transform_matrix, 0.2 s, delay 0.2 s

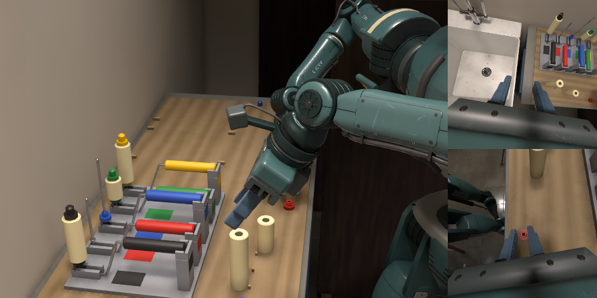R 232 -314 58, 18 51 -84, 94 -34 0, 21. L 506 84 323, 44 -31 -84, -58 -82 0, 44. Base. Camera 758 752 807, -29 -83 -48, -94 34 -2
right matrix: 0.284 0.942 0.180 0.232 0.791 -0.337 0.511 -0.314 0.542 -0.003 -0.840 0.058; gripper: 0.021
left matrix: 0.688 -0.577 0.440 0.506 -0.487 -0.817 -0.310 0.084 0.538 -0.001 -0.843 0.323; gripper: 0.044
base: 0.000 0.000 0.000

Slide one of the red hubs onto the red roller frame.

right matrix: 0.286 0.941 0.180 0.232 0.789 -0.338 0.513 -0.311 0.543 -0.004 -0.839 0.035
